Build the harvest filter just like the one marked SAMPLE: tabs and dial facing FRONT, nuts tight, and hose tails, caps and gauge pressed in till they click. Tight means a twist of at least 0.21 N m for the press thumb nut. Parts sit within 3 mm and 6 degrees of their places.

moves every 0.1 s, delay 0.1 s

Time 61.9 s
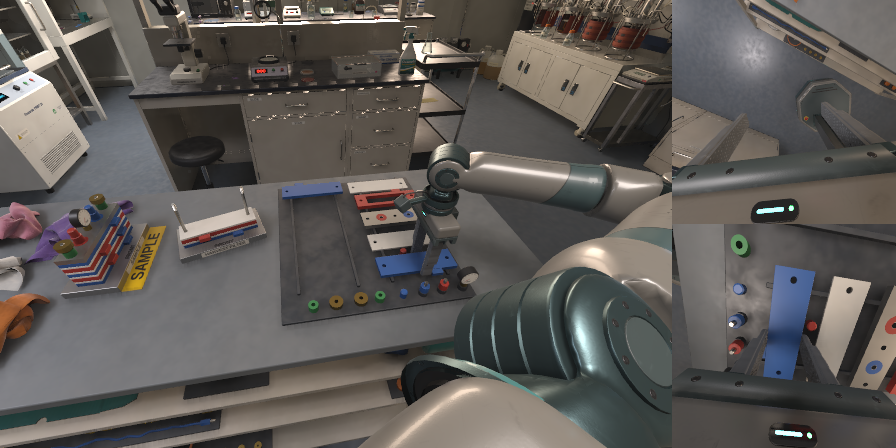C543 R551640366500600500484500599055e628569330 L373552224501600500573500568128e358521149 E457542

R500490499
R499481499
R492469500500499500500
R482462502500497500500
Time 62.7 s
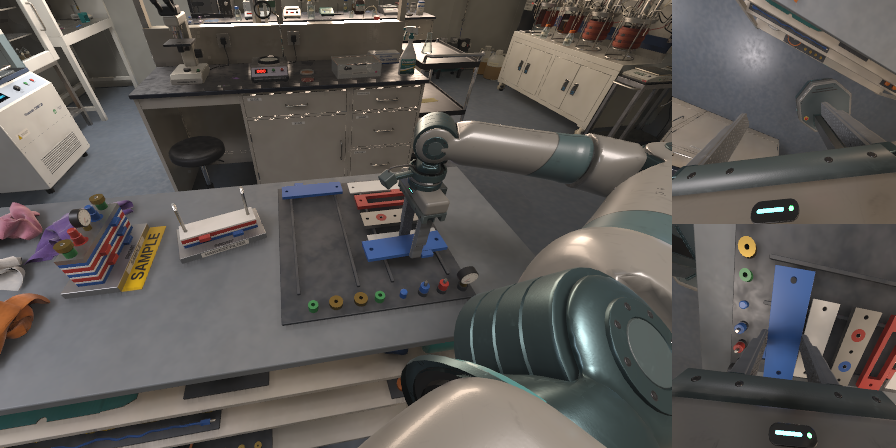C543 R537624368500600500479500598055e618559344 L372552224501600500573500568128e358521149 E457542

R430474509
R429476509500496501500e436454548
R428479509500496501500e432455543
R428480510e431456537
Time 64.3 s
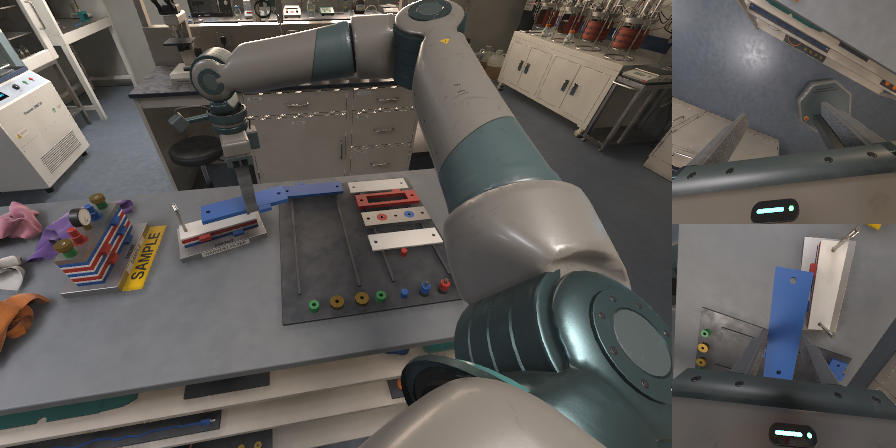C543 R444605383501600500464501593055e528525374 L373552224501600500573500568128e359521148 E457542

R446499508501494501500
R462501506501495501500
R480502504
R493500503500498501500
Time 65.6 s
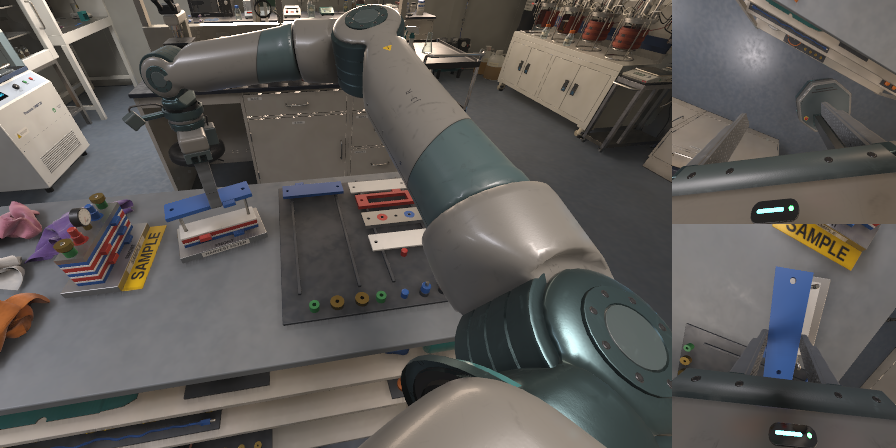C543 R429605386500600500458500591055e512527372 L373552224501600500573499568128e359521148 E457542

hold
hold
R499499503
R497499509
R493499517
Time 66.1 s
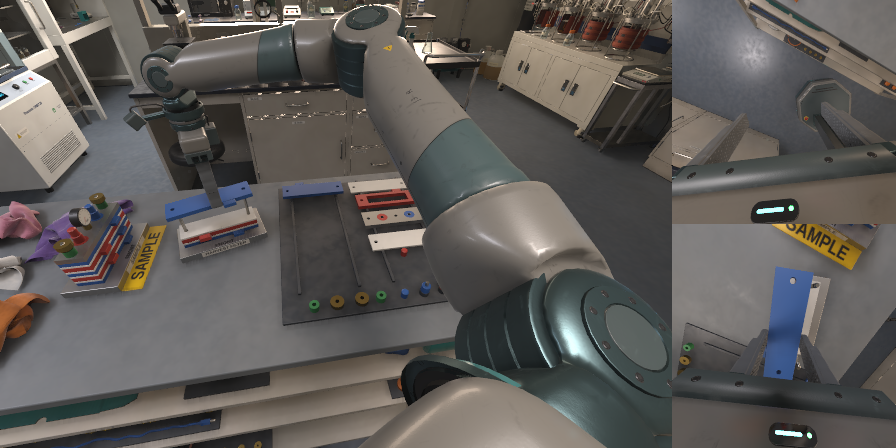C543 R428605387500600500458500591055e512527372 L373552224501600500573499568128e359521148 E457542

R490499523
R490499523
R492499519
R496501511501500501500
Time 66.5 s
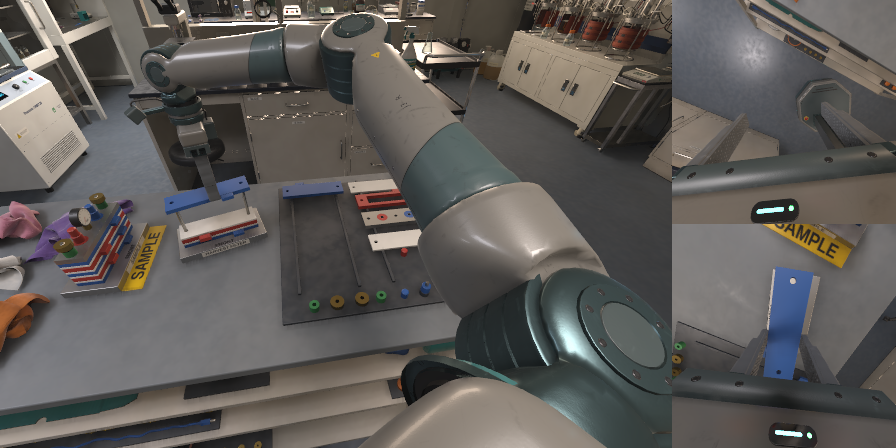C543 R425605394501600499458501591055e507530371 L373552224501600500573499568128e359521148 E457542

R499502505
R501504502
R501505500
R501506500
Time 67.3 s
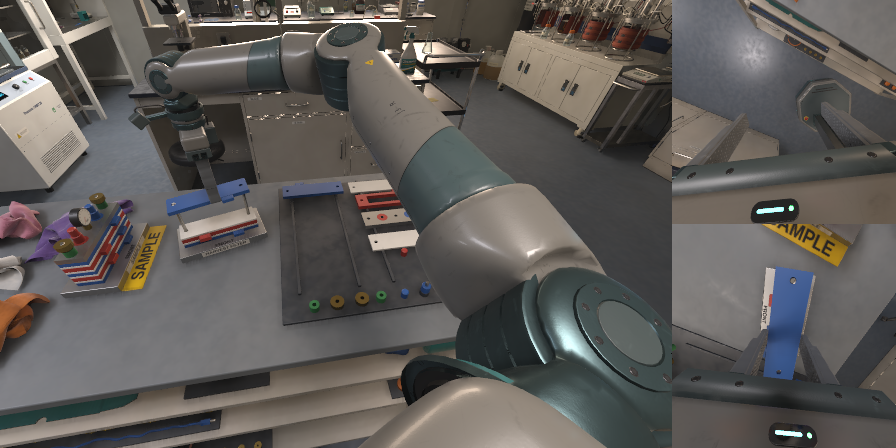C543 R424611395500600500458500591055e506532371 L373552224501600500573499568128e359521148 E457542

R502542499
R501545499
R501539500
R502529499
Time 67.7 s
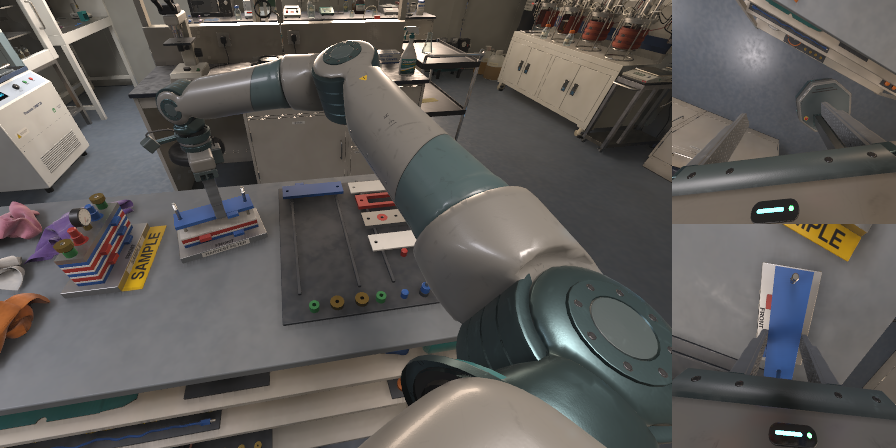C543 R425624395500600500458500591055e505540372 L373552224501600500573499568128e359521148 E457542

R502520499
R502510499
hold
R502502500
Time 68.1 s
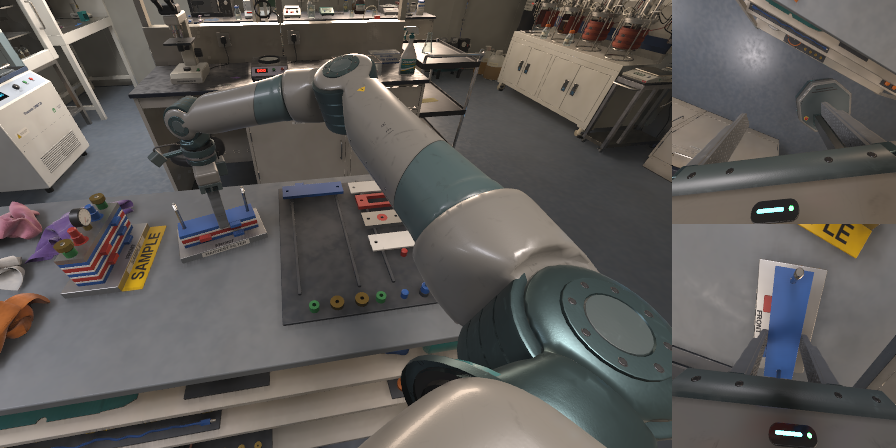C543 R424629395499600500458500591055e505543373 L373552224501600500573499568128e359521148 E457542

hold
hold
R502502500501500499510
R502502500501500499509
hold
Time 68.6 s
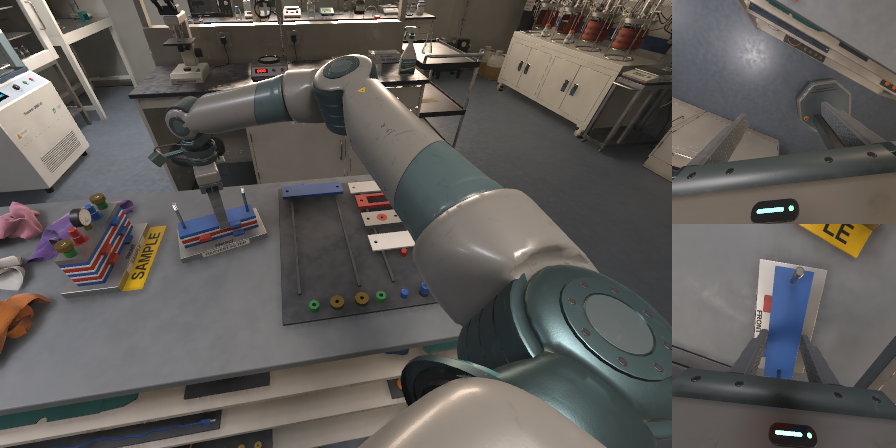C543 R425630395500600500458500591064e505543373 L373552224501600500573499568128e359521148 E457542

hold
R501494499500500500509
R501487499e496493498
R501474500e499485497
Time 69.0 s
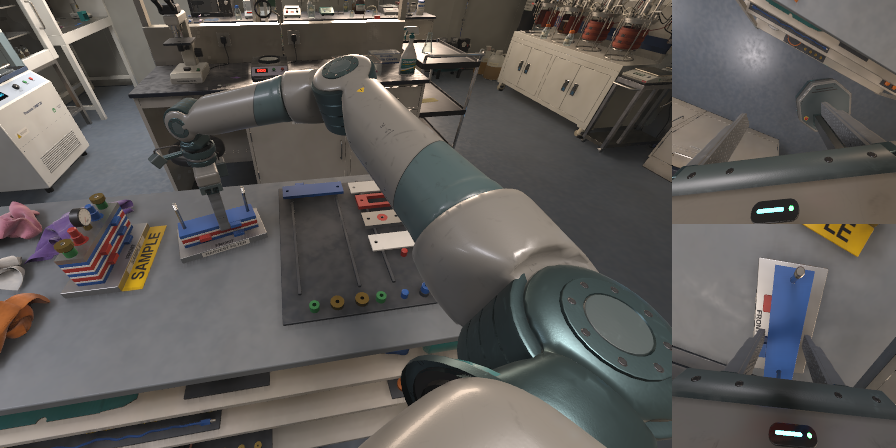C543 R425629395500600500458500591073e505542372 L373552224501600500573499568128e359521148 E457542

R502460500500501500500
R508450499500502500500
R517445498500503500500
R530448498500504500500
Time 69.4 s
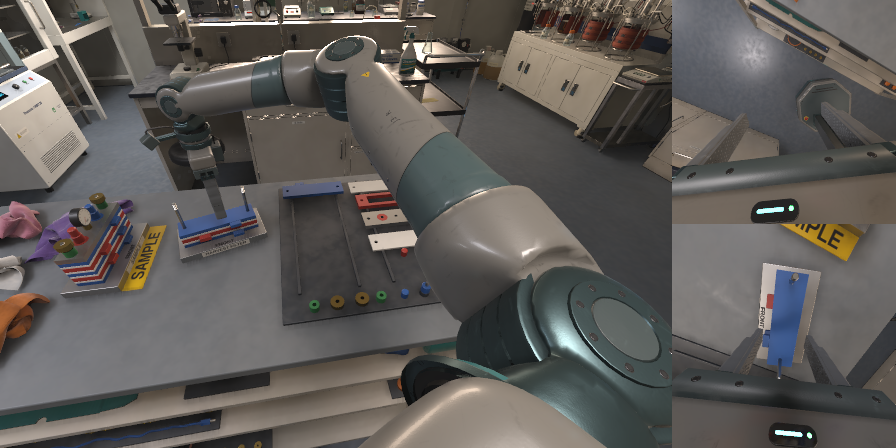C543 R426615395500600500459500591073e508534372 L373552224501600500573499568128e359521148 E457542

R545455497500504500500
R558465497500505500500e555477507
R566475496499504500500
R570484496499504499500
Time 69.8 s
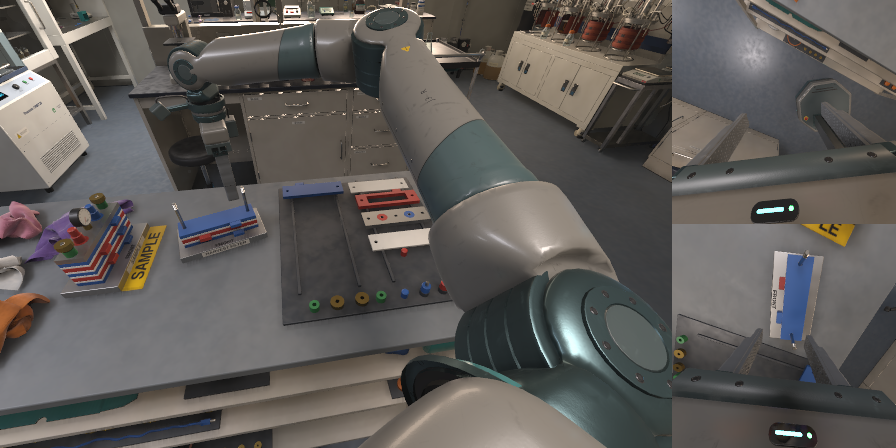C543 R442603394499600501464499593073e525526374 L373552224501600500573499568128e359521148 E457542

R572492495499504499500
R573497495499504499500
R573501495499504499500e569504498
R573504495
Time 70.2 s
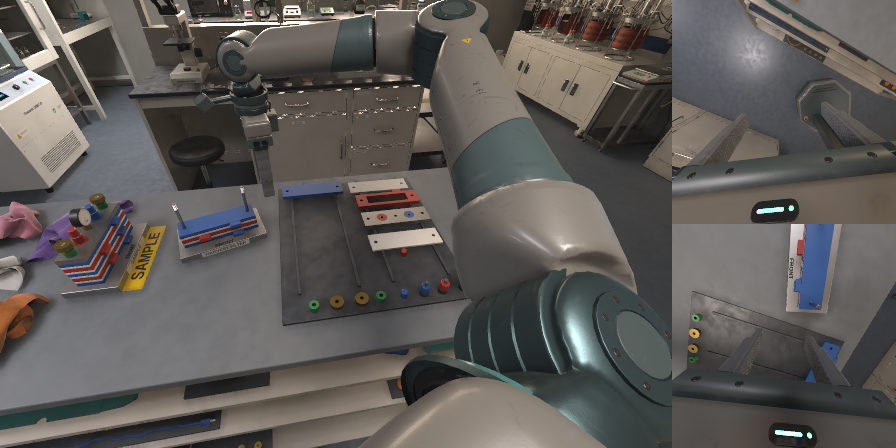C543 R464601392500600501468499595073e548526375 L373552224501600500573499568128e359521148 E457542

R573507495499503500500
R572510494499503500500
R572511495500503500500
R571513494500503499500
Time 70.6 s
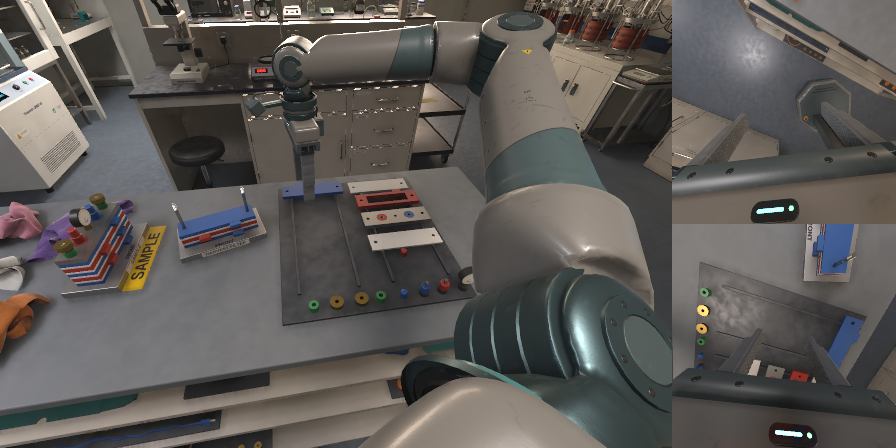C543 R487604391499600500471499596073e570531372 L373552224501600500573499568128e358521148 E457542

R570514495500503499500
R570516494499503499500e559525478
R569518495499504499500
R569521494
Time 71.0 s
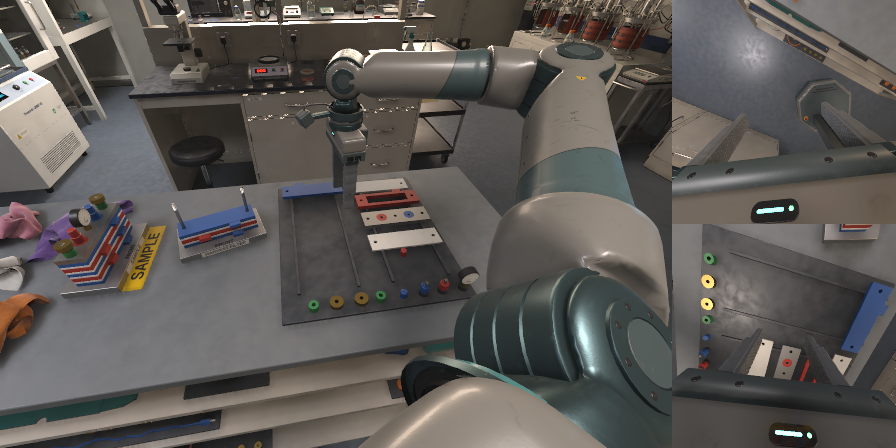C543 R509609390499600500474500597073e591539364 L373552224501600500573499568128e358521148 E457542

R568522494500504499500
R567525495500504499500
R566527495500504500500
R562531495500504500500
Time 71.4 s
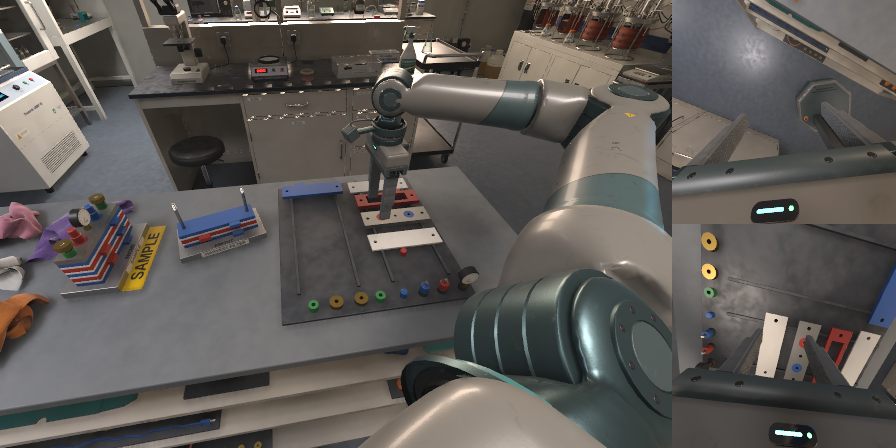C543 R530616388500600500478500598073e608551354 L373552224501600500573499568128e358521148 E457542

R557534495500504499500
R545533496500505499500
R531528497500504499500
R518520498
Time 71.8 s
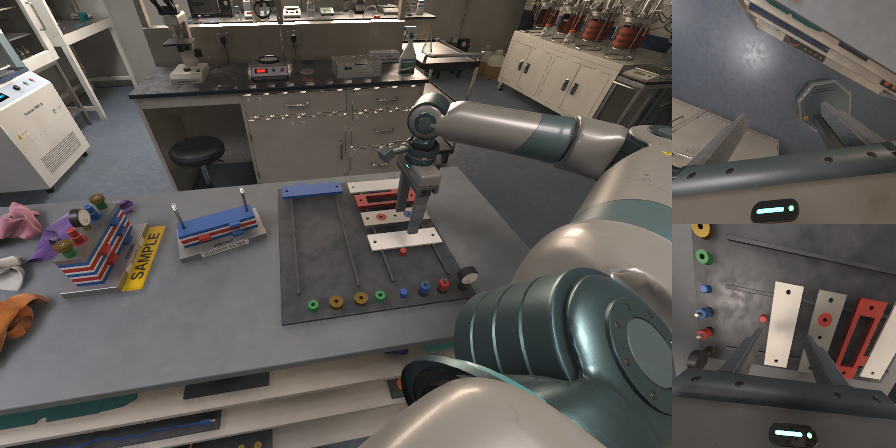C543 R546627387500600500483500599073e619560343 L373552224501600500573500568128e358521149 E457542

R508511498500502500500
hold
hold
hold
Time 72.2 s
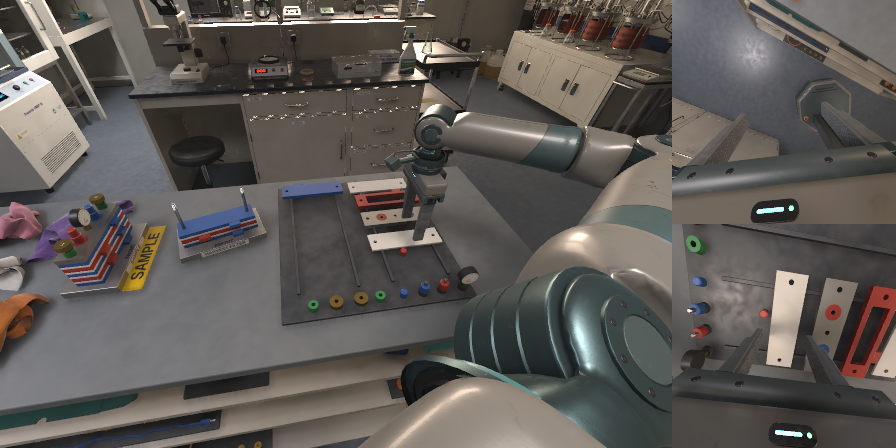C543 R548630387500600500485500599073e620561342 L373552224501600500573500568128e358521149 E457542

hold
hold
hold
R499499499
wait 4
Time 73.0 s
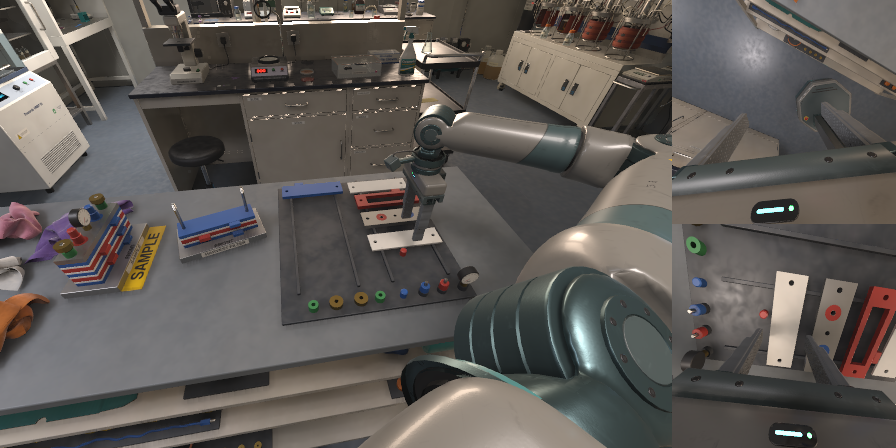C543 R548630387500600500485500599073e620561342 L373552224501600500573500568128e358521149 E457542

R500505499
R500512499
R500519499
R500521499
R500521499
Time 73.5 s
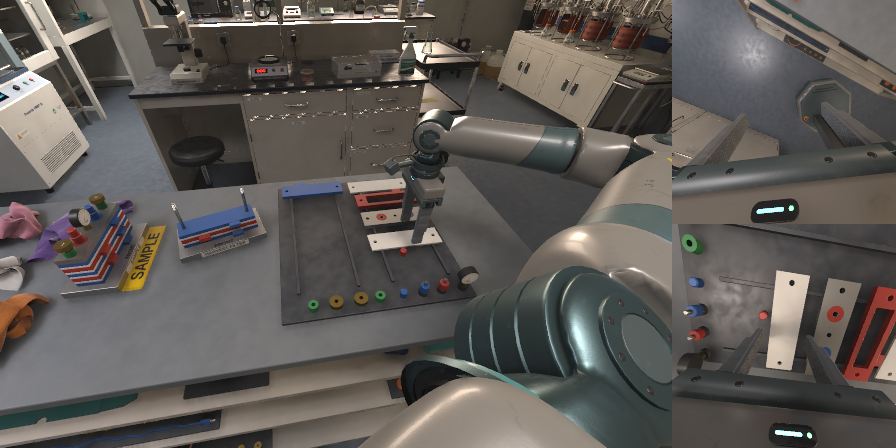C543 R548634387500600500485500599073e620561342 L373552224501600500573500568128e358521149 E457542

R501518498
R501512499
hold
hold
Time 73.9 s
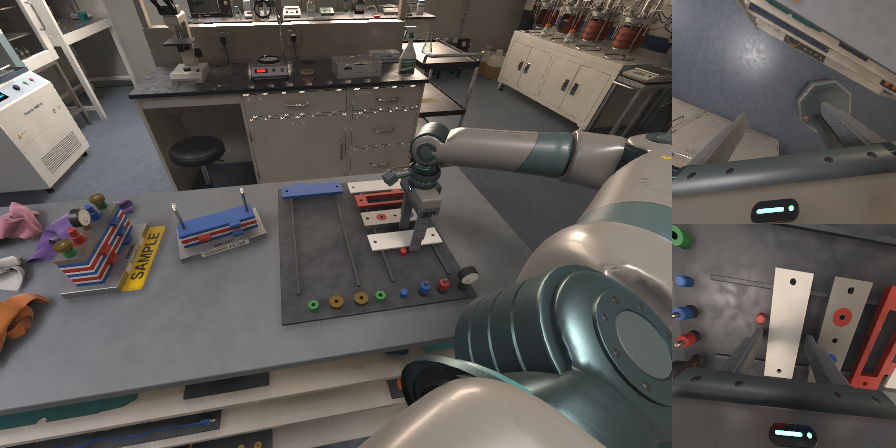C543 R548640387500600500485500599073e619560342 L373552224501600500573500568128e358521149 E457542

R500499499501500500470
hold
hold
hold
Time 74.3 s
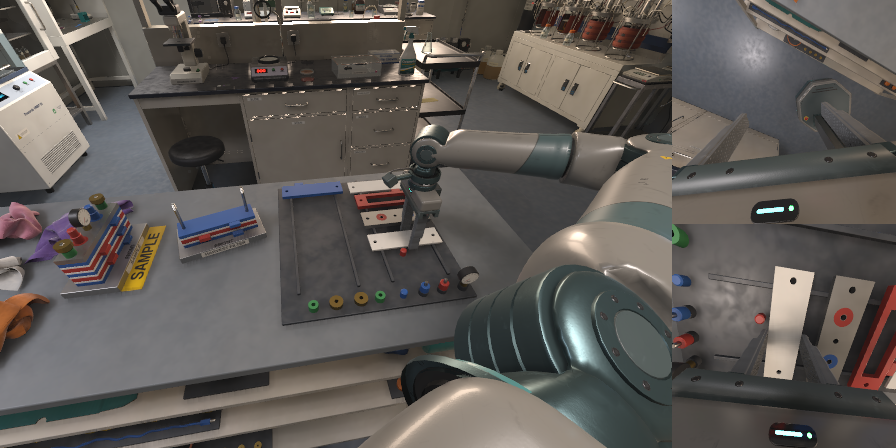C543 R548640387500600500485500599055e620560342 L373552224501600500573500568128e358521149 E457542

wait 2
R500492499
R499483499
R494472500500498500500
R486464500500497500500
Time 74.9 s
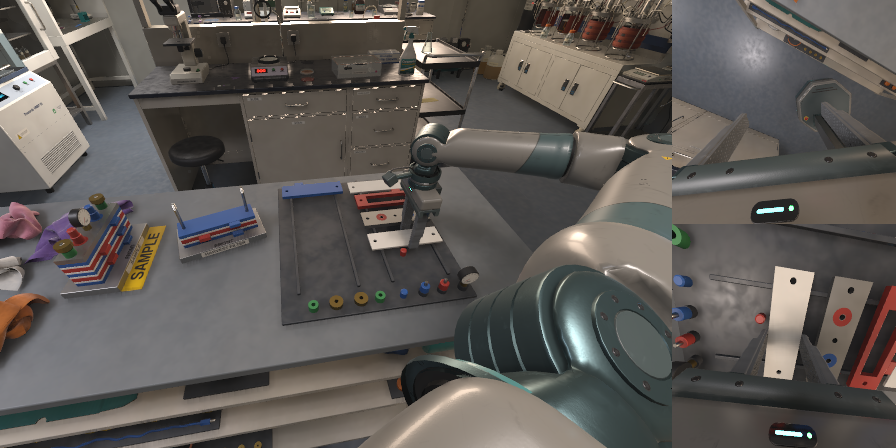C543 R547638387500600501485499599055e620560342 L373552224501600500573500568128e358521149 E457542

R471461501500495499500
R456461501500495499500
R444464503500495499500
R438468503499496500500
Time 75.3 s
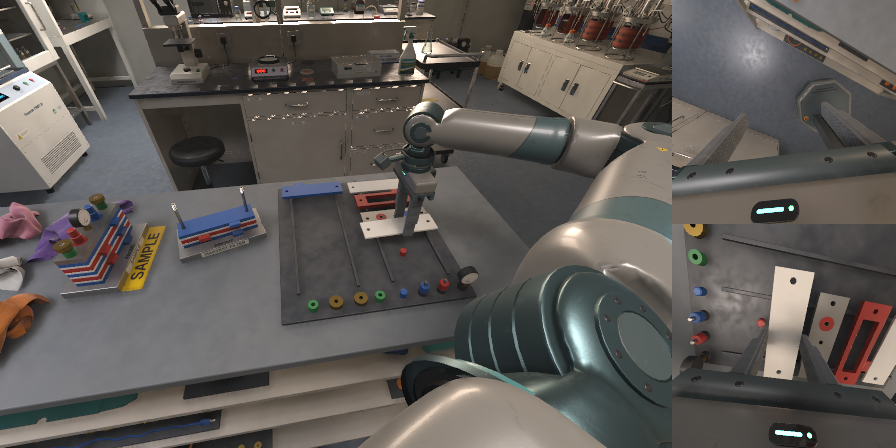C543 R538626387500600501480499598055e612555351 L373552224501600500573500568128e358521149 E457542

R435472503499496501500e448468539
R434475502500496501500e446467536
R433477502500496501500e441467534
R433479503e438468531
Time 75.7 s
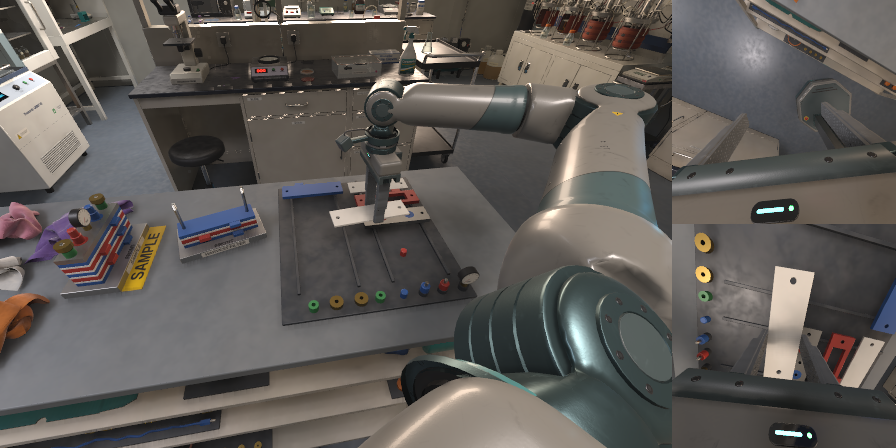C543 R517617389500600500476500597055e595544363 L373552224501600500573500568128e358521148 E457542

R432481503500497501500
R431482503501497501500
R431484503501496501500
R431484503
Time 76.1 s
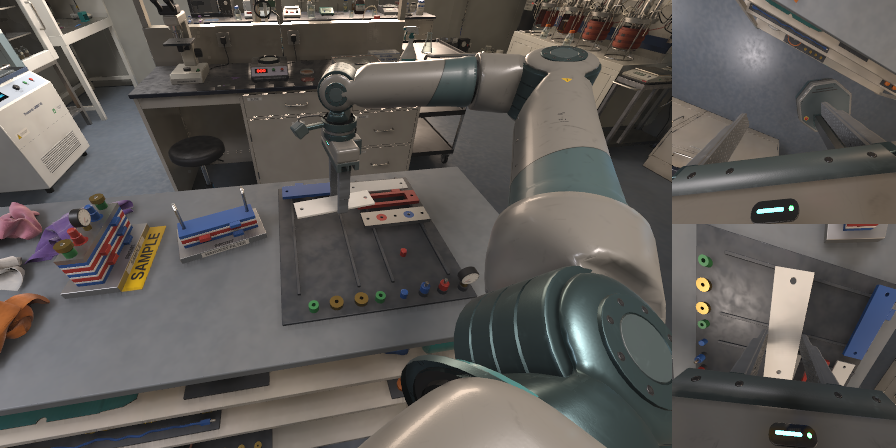C543 R496611390501600500472500596055e575536371 L373552224501600500573500568128e358521148 E457542

R431486503500497500500
R431486503500497500500e430483511
R431488503500496500500e429484507
R430488503501497501500
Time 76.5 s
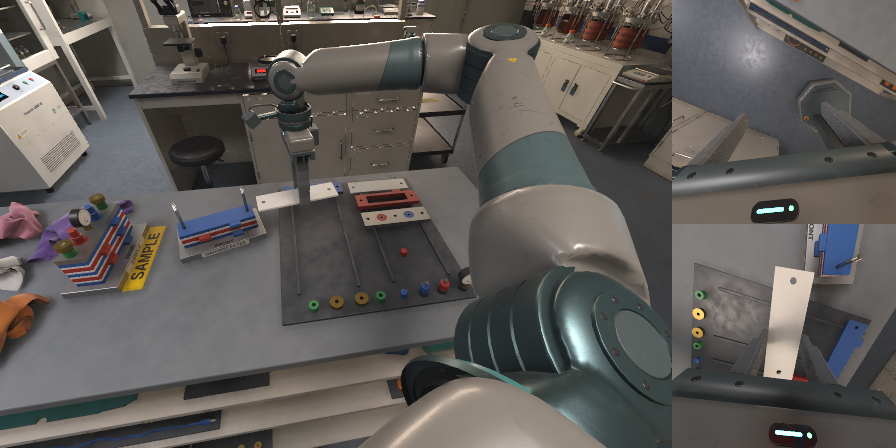C543 R473607392501600499469501595055e553530375 L373552224501600500573500568128e358521148 E457542

R430490503501497501500
R430491503501496501500
R430493503501496501500
R431495504501496501500
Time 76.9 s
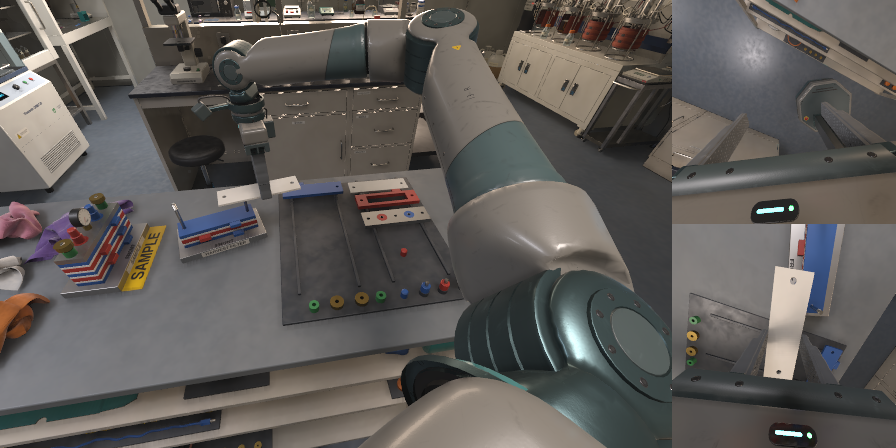C543 R451604393501600499465501594055e531528375 L373552224501600500573500568128e359521148 E457542

R435499504501495501500
R441502503501495501500e435507487
R455506502501495501500e450507488
R470507502501496501500
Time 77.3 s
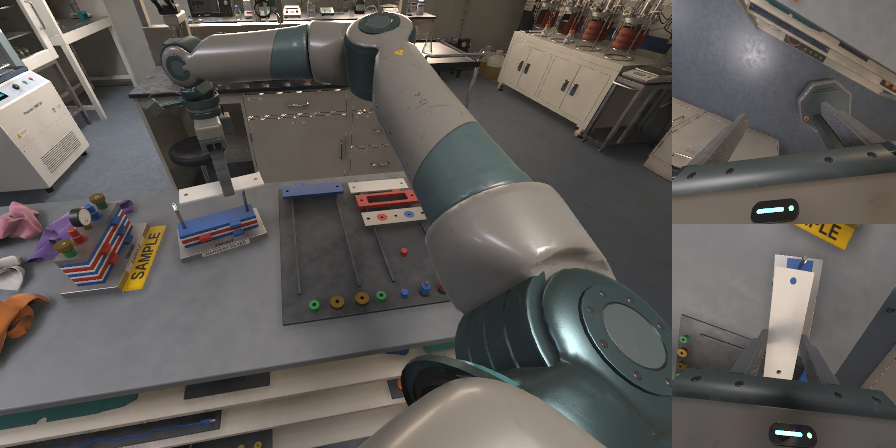C543 R430604394501600500461501592055e510530372 L373552224501600500573500568128e359521148 E457542

R485506501
R495504501500498501500
hold
hold
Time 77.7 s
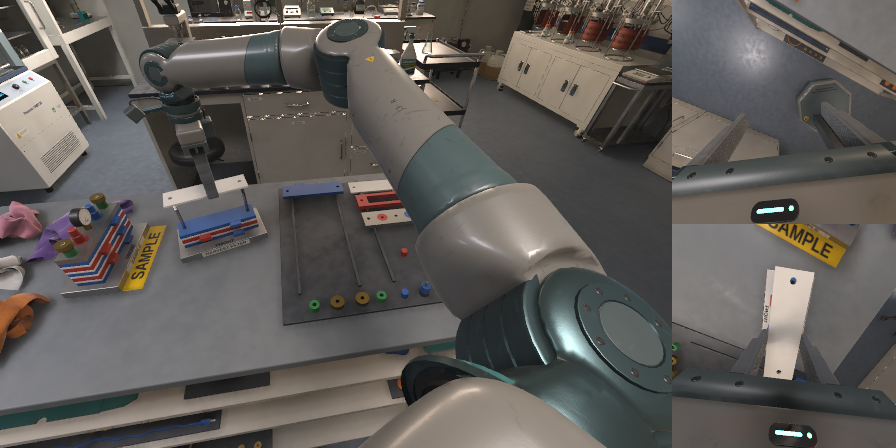C543 R424606395500600500458500591055e506531371 L373552224501600500573499568128e359521148 E457542

hold
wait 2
R503499500
hold
hold
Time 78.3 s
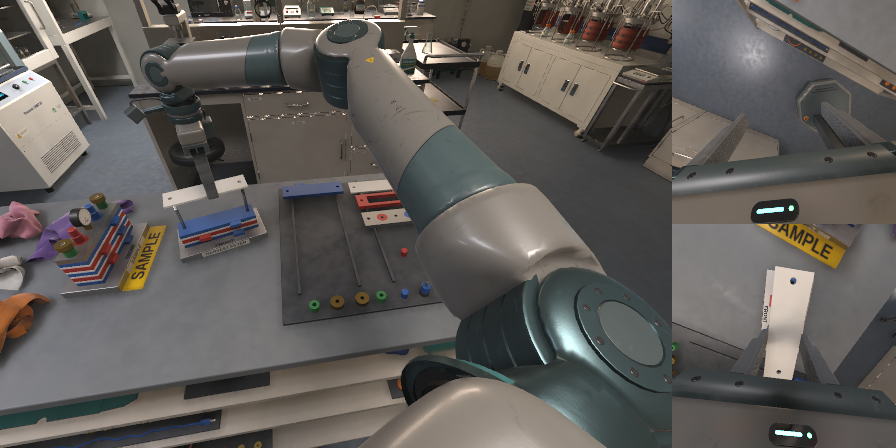C543 R424606395500600500457500590055e506531371 L373552224501600500573499568128e359521148 E457542

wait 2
R502500500
R502502500
R502505500500501500500
R502509499
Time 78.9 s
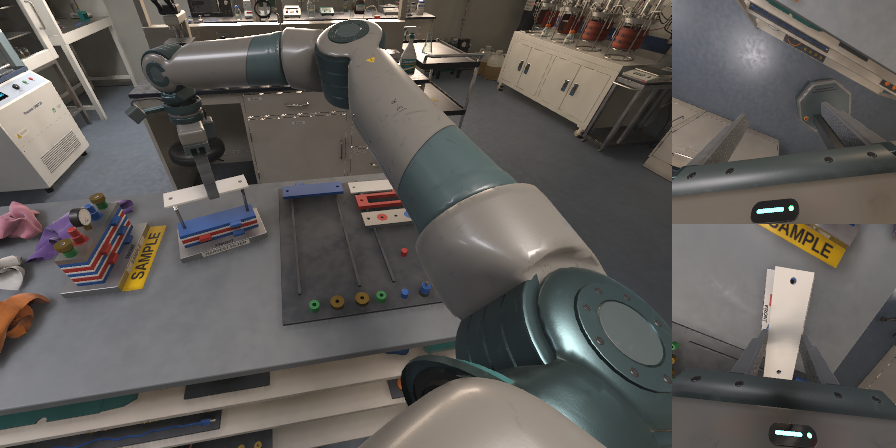C543 R424606395500600500457500590055e506531371 L373552224501600500573499568128e359521148 E457542

R501513499
R501518499
R501528500
R502537500
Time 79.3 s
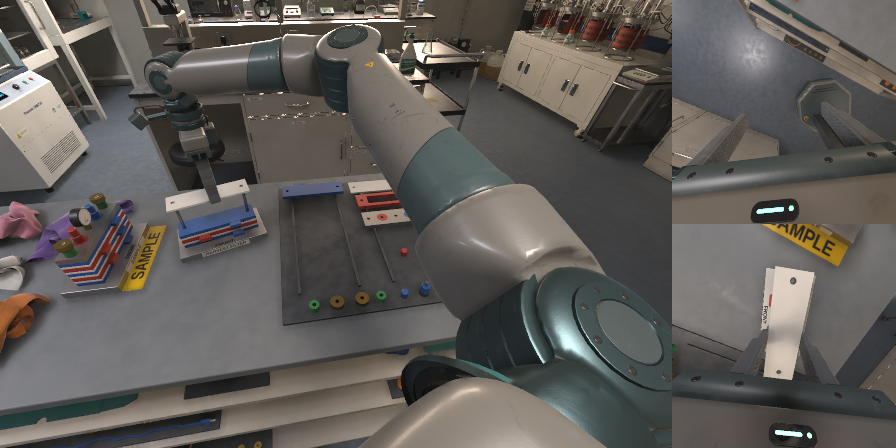C543 R424611395500600500458500591055e506534371 L373552224501600500573499568128e359521148 E457542

R502542500
R502541500e496520501
R501532499e495515500
R501522499e494512500
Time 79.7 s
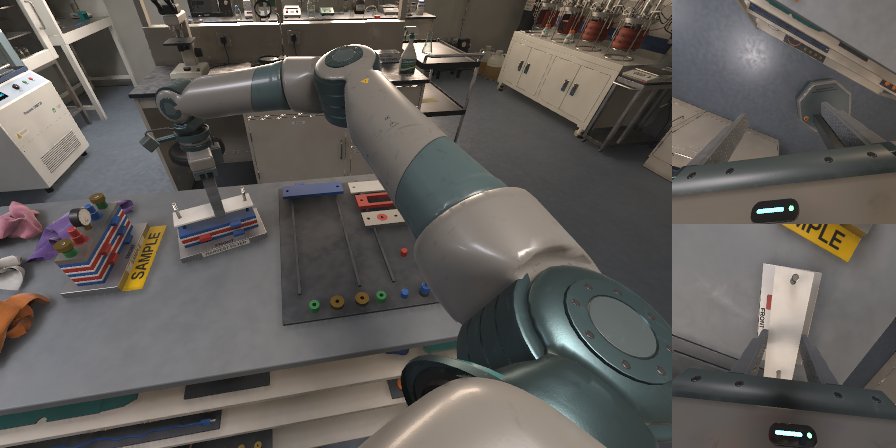C543 R425624395500600500458500591055e505541372 L373552224501600500573499568128e359521148 E457542

R501511499e496509500
Re497507500
hold
hold
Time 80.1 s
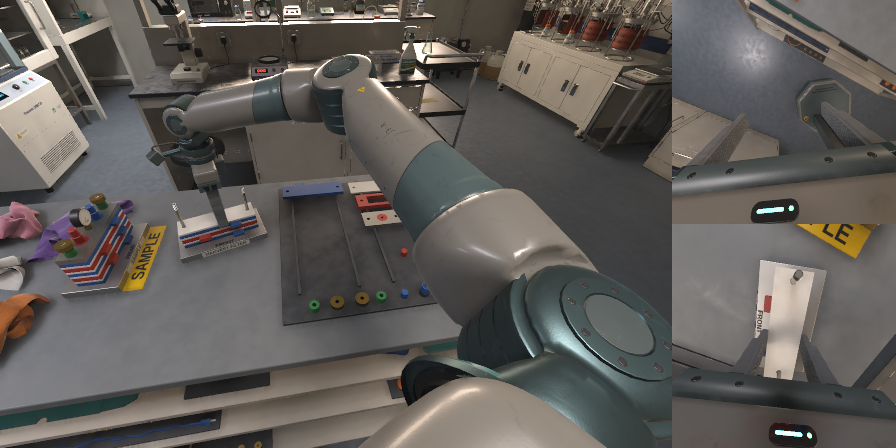C543 R424628395500600500458500591055e505543373 L373552224501600500573499568128e359521148 E457542

R502500500500500500510
R502500500500500500509
hold
hold
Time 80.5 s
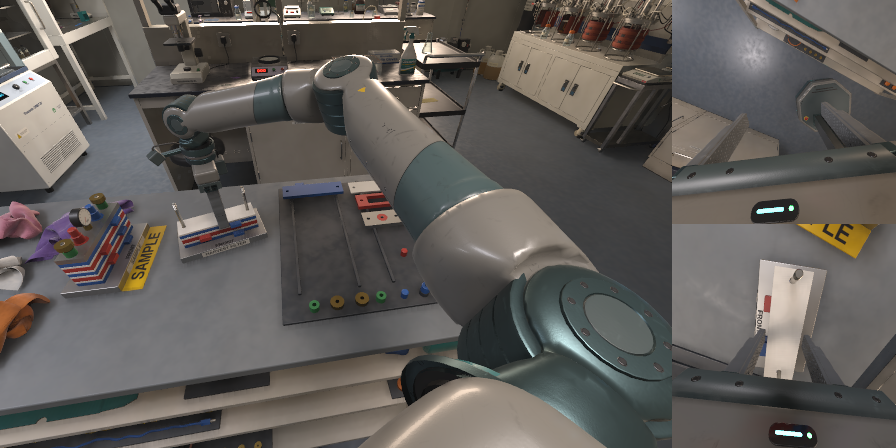C543 R425629395500600500458500591064e505543373 L373552224501600500573499568128e359521148 E457542

R501497500500500500505
R501490500
R501480500
R502465500
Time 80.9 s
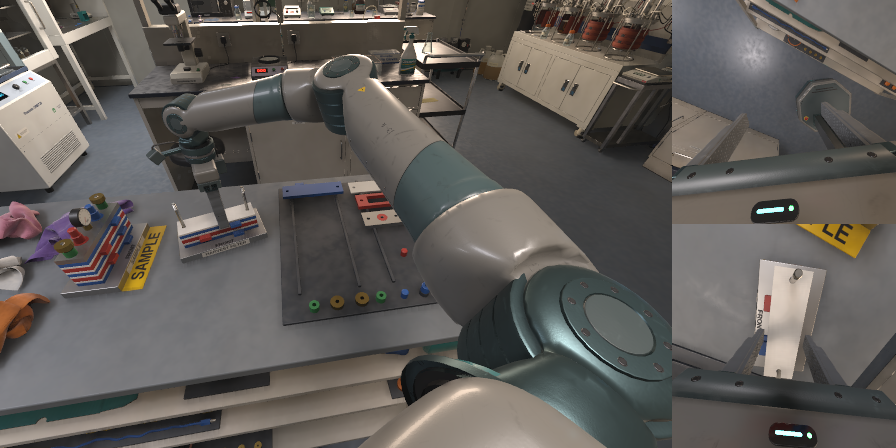C543 R425626395500600500458500591069e505542372 L373552224501600500573499568128e359521148 E457542

R506453500500501500500e504474497
R515447503500503500500e513471499
R528447507500504500500
R544456512500505500500
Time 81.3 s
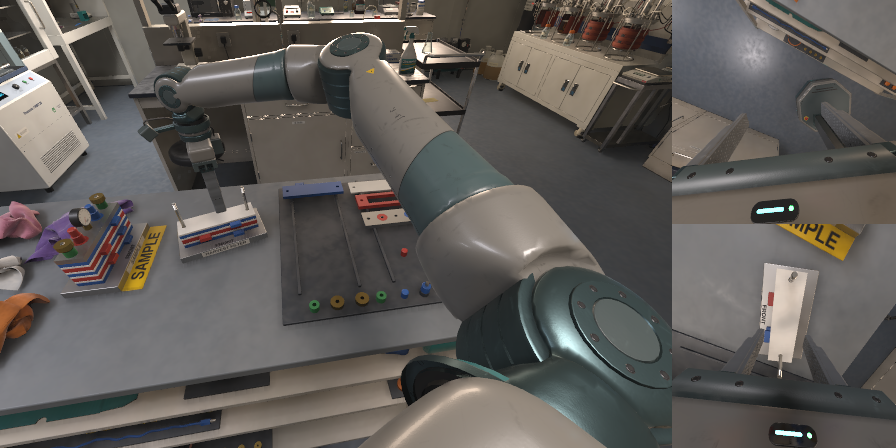C543 R428611396500600500460500592069e510533372 L373552224501600500573499568128e359521148 E457542

R557465516500505500500
R567477519500505500500
R571485520500504500500e562493507
R573493520499504500500
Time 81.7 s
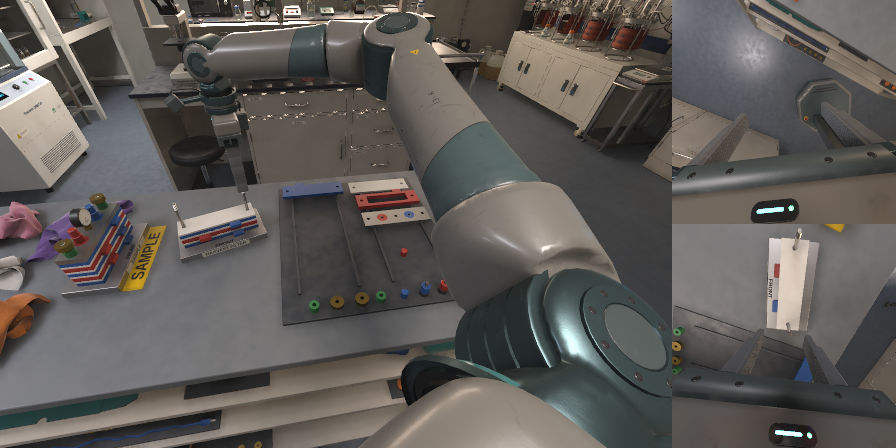C543 R447602401499600501465499594069e529529375 L373552224501600500573499568128e359521148 E457542

R573498520499504499500
R573502520499504499500
R573505521500503499500
R573508520500503500500e558510496
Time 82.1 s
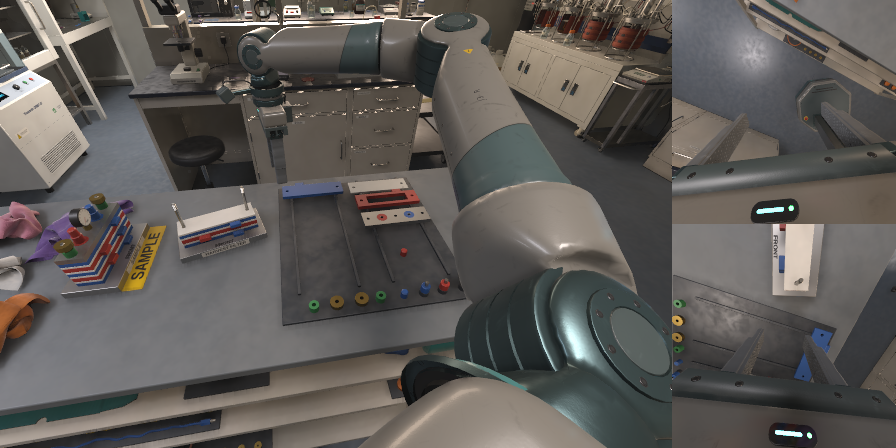C543 R470602408500600500469500595069e549530376 L373552224501600500573499568128e359521148 E457542

R573510520500503500500e555510494
R572512519500503500500
R571514519500504499500
R571516520
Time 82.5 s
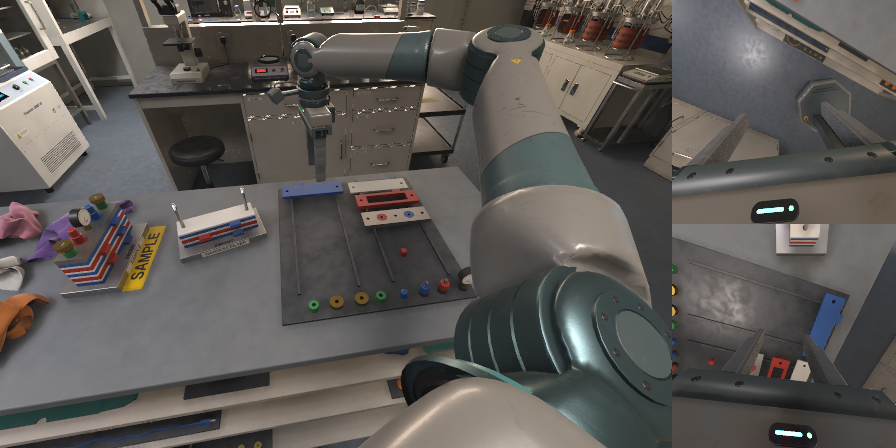C543 R492606414499600500472499596069e568534373 L373552224501600500573499568128e358521148 E457542

R570518520500504499500
R570521520
R569522519500504500500e540517486
R568525518500504500500e536516486
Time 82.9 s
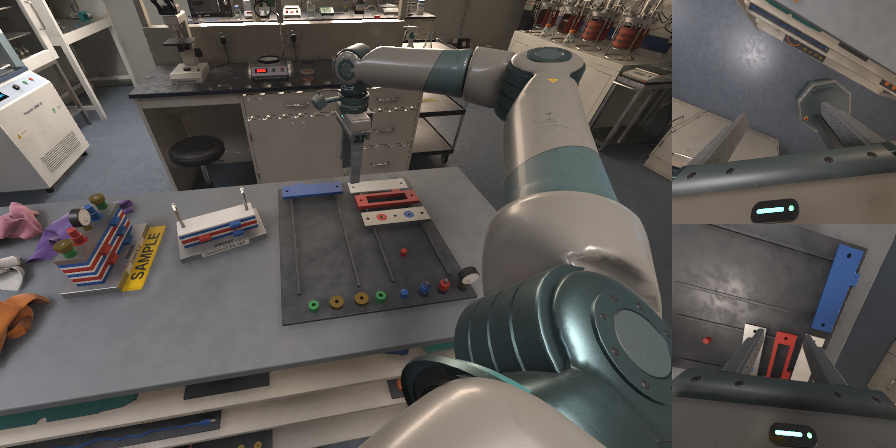C543 R515613421500600500476500597069e582541369 L373552224501600500573499568128e358521148 E457542

R566528518500505500500e532514486
R562532516500505499500e526515488
R555534515500505499500
R541532510500505499500
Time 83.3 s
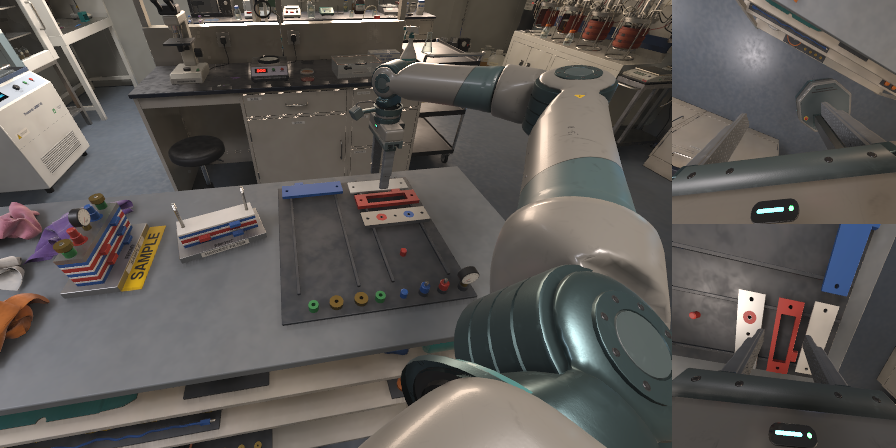C543 R535622427500600499481500598069e592545364 L373552224501600500573500568128e358521148 E457542

R526526507501504500500
R513517503
hold
hold
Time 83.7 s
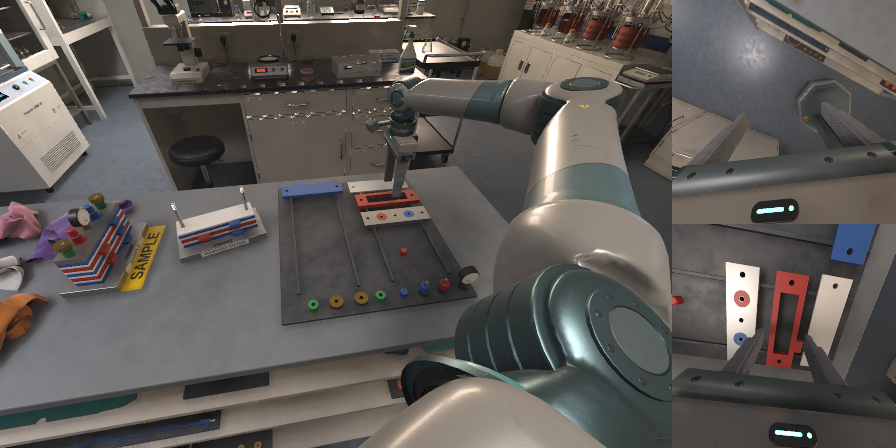C543 R541630429500600500484500599069e594548363 L373552224501600500573500568128e358521148 E457542

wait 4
R499498498
hold
hold
hold
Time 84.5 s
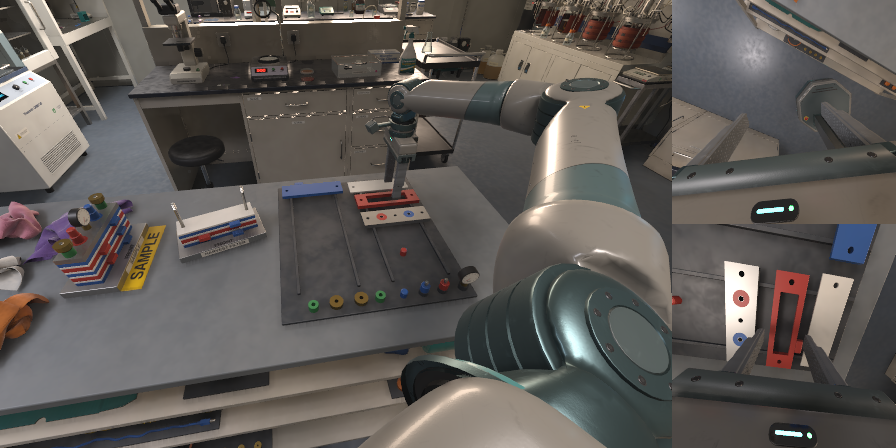C543 R541630429500600500484500599069e595548363 L373552224501600500573500568128e358521148 E457542

hold
R500505499
R500511499
R500518499
R500521499
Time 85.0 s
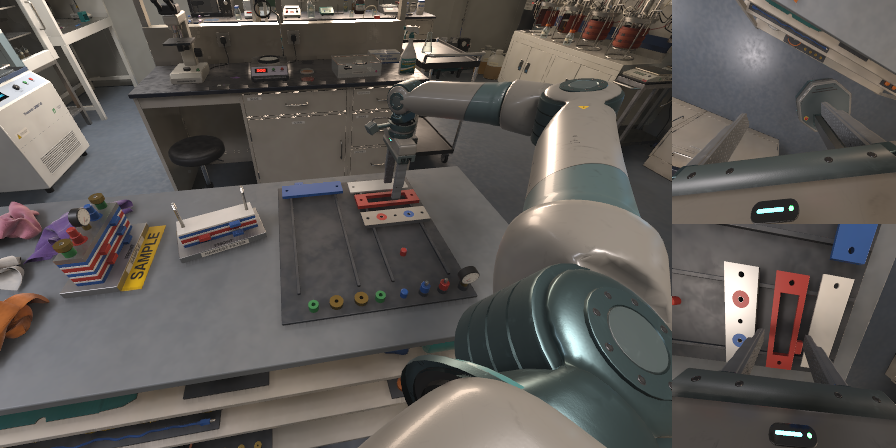C543 R541632429500600500484500599069e594549364 L373552224501600500573500568128e358521148 E457542

R500521499
R501518499
R501511499
hold
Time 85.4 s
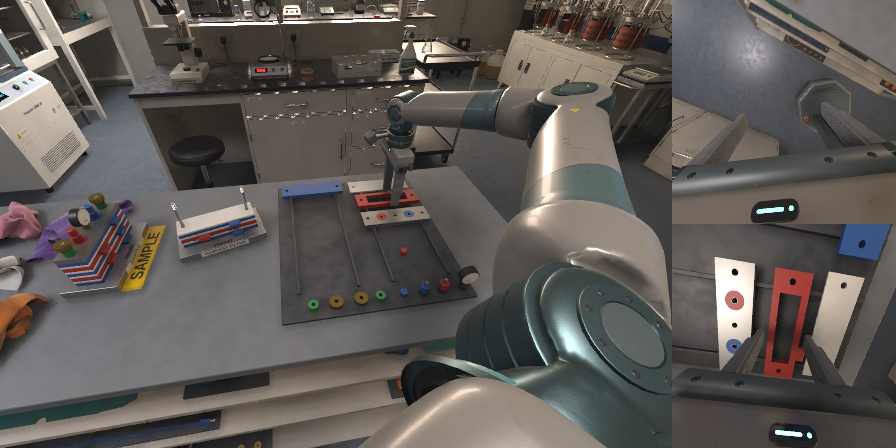C543 R541639429500600500484500599069e593550364 L373552224501600500573500568128e358521148 E457542

R500501499
R500499499500500500474
hold
hold
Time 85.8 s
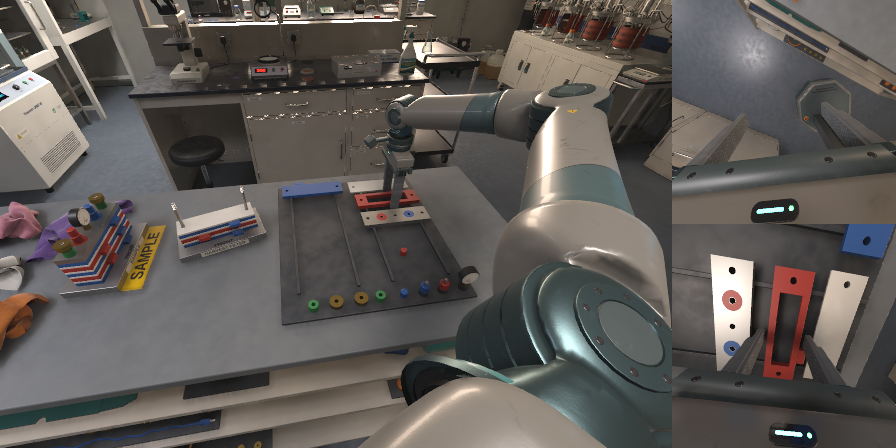C543 R541640429500600500484500599055e593550364 L373552224501600500573500568128e358521148 E457542

hold
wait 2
R500492498
R500485498
R500480498500497500500
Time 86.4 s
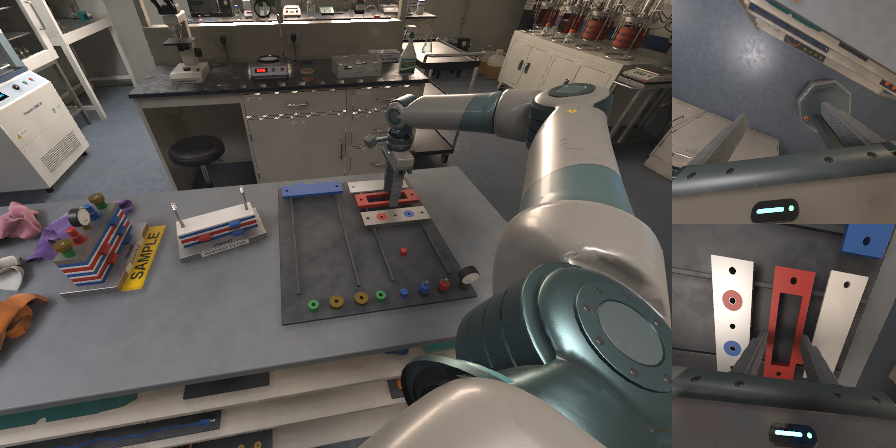C543 R541638428500600500484500599055e593550364 L373552224501600500573500568128e358521148 E457542

R499480498500493500500
R496480498500485500500
R492480497500477500500
R483476494500467500500e492490504
